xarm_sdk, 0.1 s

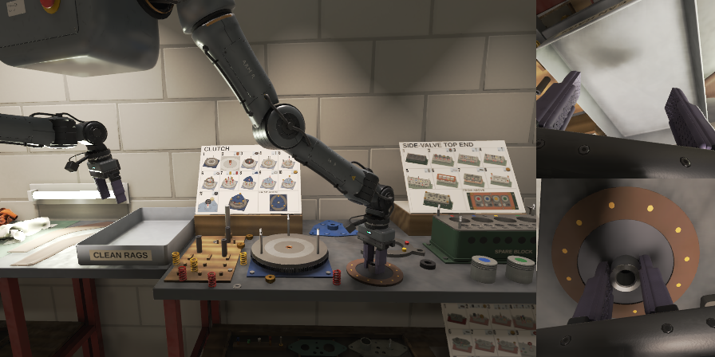R 371 -598 12, 0 0 -100, 67 74 0, 31. L 203 199 207, 19 -6 -98, 28 96 0, 94. Base. Camera -474 -597 419, 92 35 -18, 35 -94 -2
right.set_servo_cartesian([371.4, -597.6, 12.3, 179.7, 0.0, 137.6])
right.set_gripper_position(284)
left.set_servo_cartesian([203.4, 199.0, 206.8, -179.8, 11.3, 164.0])
left.set_gripper_position(850)
base.move(0.0, 0.0, 0.0)

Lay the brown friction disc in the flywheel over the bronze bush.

right.set_servo_cartesian([372.6, -597.7, 12.8, 179.7, 0.1, 137.6])
right.set_gripper_position(3)
base.move(0.2, 0.0, 0.0)
